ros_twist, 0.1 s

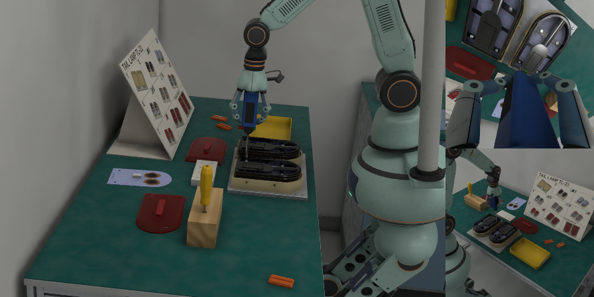R 386 22 193, 0 3 -100, -1 100 3, 38, tips 0 -23 144, 26 13 145, -25 13 145. Base. Camera 321 1789 871, 7 -91 -40, -99 -10 6

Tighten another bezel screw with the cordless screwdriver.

twist: {linear: {x: 0.001, y: 0.000, z: -0.018}, angular: {x: 0.01, y: -0.03, z: 0.00}}
gripper: {position: 0.023}
thumb: {thumb_x: 0.000, thumb_y: 0.000, thumb_z: 0.000}
index: {index_x: 0.000, index_y: 0.000, index_z: 0.000}
middle: {middle_x: 0.000, middle_y: 0.000, middle_z: 0.000}
cmd_vel: {linear: {x: 0.000, y: 0.000}, angular: {z: 0.00}}
